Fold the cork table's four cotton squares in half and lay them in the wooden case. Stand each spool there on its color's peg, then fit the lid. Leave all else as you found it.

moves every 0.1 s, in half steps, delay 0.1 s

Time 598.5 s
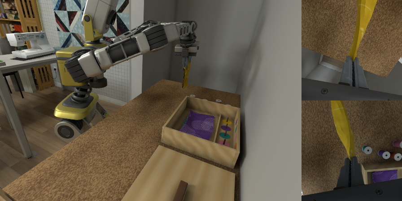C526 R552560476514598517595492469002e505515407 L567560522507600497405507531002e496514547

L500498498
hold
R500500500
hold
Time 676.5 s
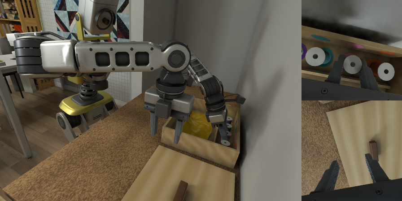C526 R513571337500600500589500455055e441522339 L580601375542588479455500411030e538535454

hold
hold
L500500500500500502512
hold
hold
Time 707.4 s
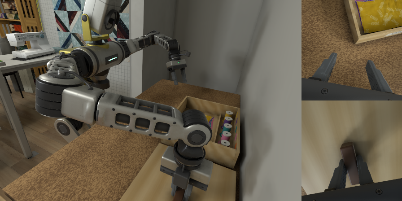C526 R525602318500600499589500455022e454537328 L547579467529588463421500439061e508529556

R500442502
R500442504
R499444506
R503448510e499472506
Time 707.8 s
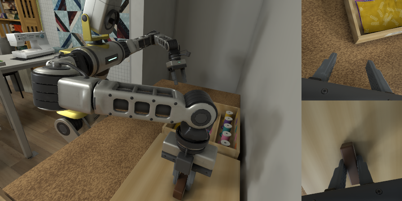C526 R525591318499600500589501455022e453533328 L547579467529588463421500439061e508529556

R506454515e503478506
R506462515e503482506
R505472513e502488504
R501484506
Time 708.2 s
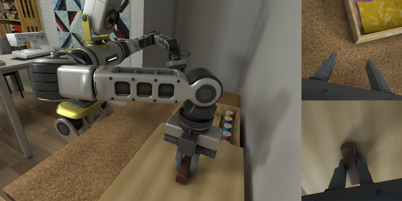C526 R526581321500600500589500455022e454529329 L547579467529588463421500439061e508529556

hold
R500498500
hold
R500496502
R505496509
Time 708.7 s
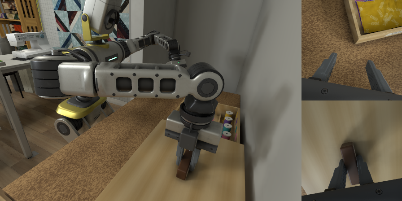C526 R526580322500600500589501455022e454528329 L547579467529588463421500439061e508528556

R508496517
R511496525
R513496528
R516496532
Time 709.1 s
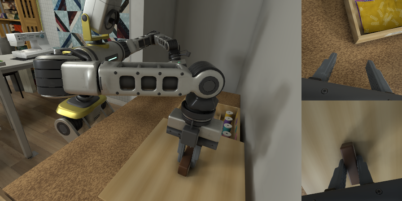C526 R527579325500600500589500455022e456528330 L547579467529588463421500439061e508528556

R518494536500500498500
R520494540
R521494545
R523496549
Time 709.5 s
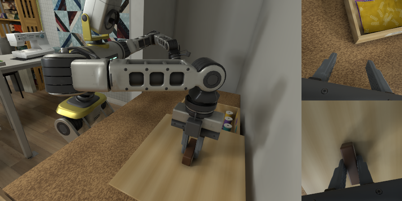C526 R531579332501600500589500454022e459527332 L547579467529588463421500439061e508528556

R524496553
R526496555
R529496560500498500500
R531496562
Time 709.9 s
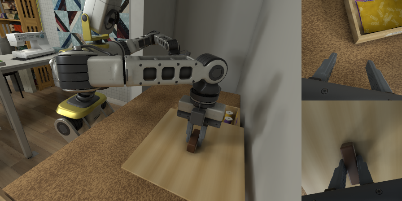C526 R536579343500600500589500455022e465527335 L547579467529588463421500439061e508528556

R531498562e535490530
R531498562
R531496562
R531498562
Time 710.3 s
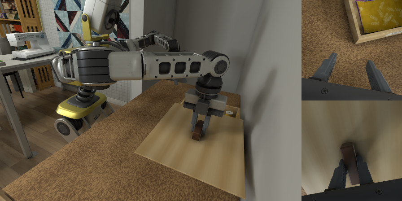C526 R543579357500600500589500455022e473525342 L547579467529588463421500439061e508529556

R531498562
R531500562
R529502564
R529502562
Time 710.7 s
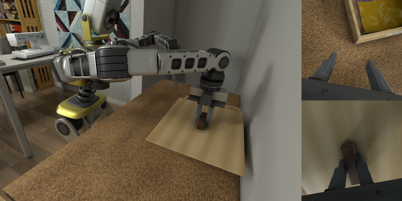C526 R550579370500600500589500455022e481525350 L547579467529588463421500439061e508529556

R531502560
R530502556
R526504553
R523504549
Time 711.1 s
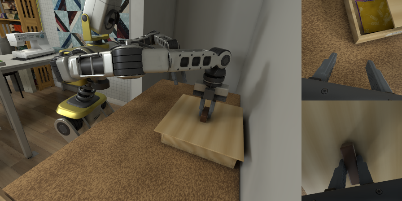C526 R557580383500600500589500455022e488527360 L547579467529588463421500439061e508529556

R521504545
R520506538
R518510534
R517510530
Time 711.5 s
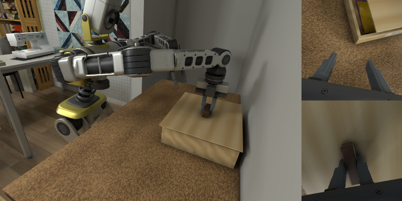C526 R561582393500600500589500455022e493528370 L547579467529588463421500439061e508529556

R513508526
R511508523
R510508519
hold
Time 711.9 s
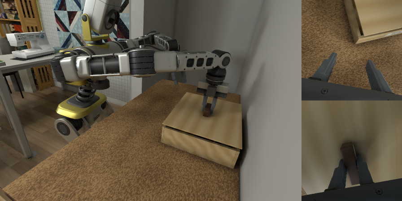C526 R565584399500600500589500455022e496531377 L547579467529588463421500439061e508529556

hold
hold
R500496500
hold
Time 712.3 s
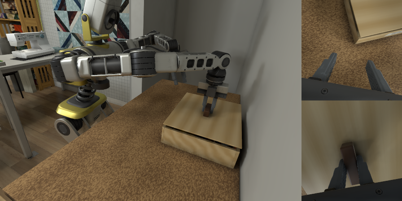C526 R565585400500600500589500455022e496531378 L547579467529588463421500439061e508529556

R500498500498502500500
R498500500
R498502500
R500504500
R500504500
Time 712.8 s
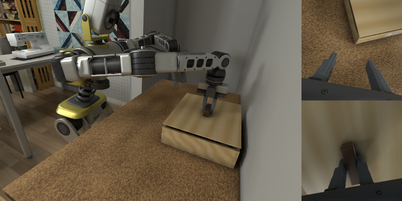C526 R565586400500600499589499454022e496531378 L547579467529588463421500439061e508529556

R500502500
R500502500
R500504500
R500504500
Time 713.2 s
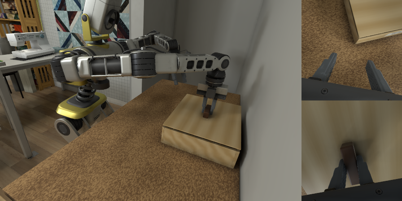C526 R565587400500600499589499455022e496532378 L547579467529588463421500439061e508529556

R500502500
R498502500
R498504500
R500504500
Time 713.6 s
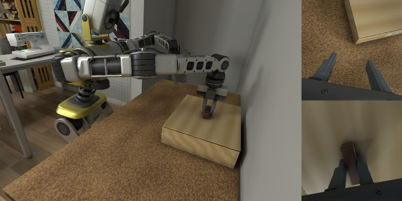C526 R565588400500600499589499455022e496533378 L547579467529588463421500439061e508529556

R500502500
R500502500
R500504500
hold
R500506500
hold
R500498500500500500500
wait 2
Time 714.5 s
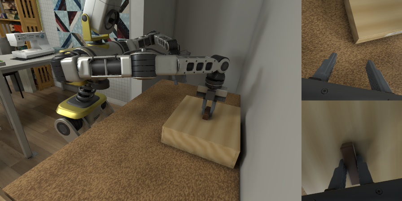C526 R565589400500600500589500455022e497533378 L547579467529588463421500439061e508529556

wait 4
R500504500
R500510500
R500516500
R500518500
R500522500
